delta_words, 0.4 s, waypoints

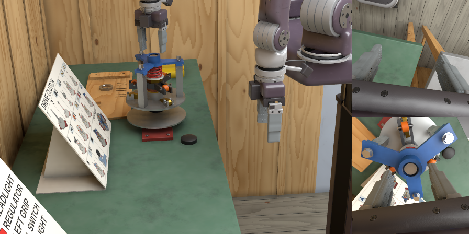R -93 584 1797, 1 100 0, 89 -1 -45, 62. L 197 606 1237, 0 100 0, 9 0 -100, 94. Base. Camera 856, -1 42 91, 100 3 0

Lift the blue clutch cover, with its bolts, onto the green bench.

R right 2 down 32 near 1 tipaway 0 L right 1 tipaway 0 B500500500
